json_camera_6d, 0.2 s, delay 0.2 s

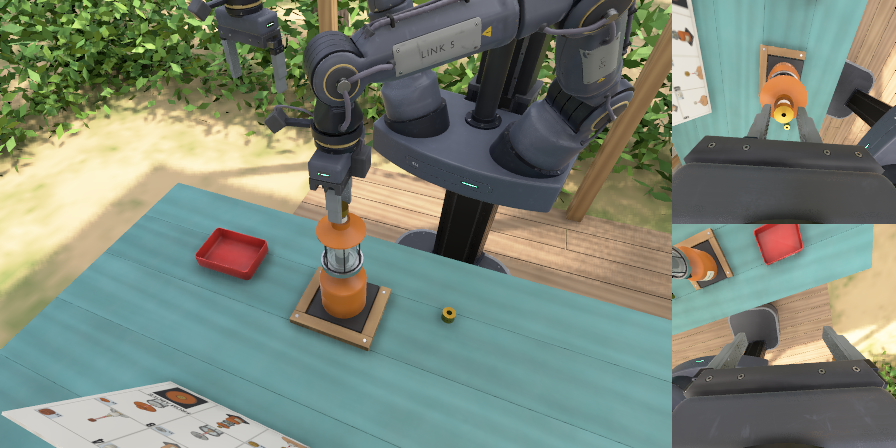R -151 -283 754, 4 69 72, -81 -40 43, 110. L 6 -29 623, 4 69 72, 34 -69 64, 37. Base. Camera 710, -4 -69 -72
{"right": {"position": [-0.151, -0.283, 0.754], "rotation": [-0.586, 0.599, -0.545, -0.809, -0.399, 0.431], "gripper": 0.110}, "left": {"position": [0.006, -0.029, 0.623], "rotation": [-0.941, -0.219, 0.259, 0.338, -0.686, 0.645], "gripper": 0.037}, "base": [0.000, 0.000, 0.000]}

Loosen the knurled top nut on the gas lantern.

{"right": {"position": [-0.151, -0.283, 0.754], "rotation": [-0.586, 0.599, -0.546, -0.809, -0.400, 0.431], "gripper": 0.110}, "left": {"position": [0.007, -0.029, 0.624], "rotation": [-0.285, -0.681, 0.675, 0.958, -0.233, 0.170], "gripper": 0.037}, "base": [0.000, 0.000, 0.000]}
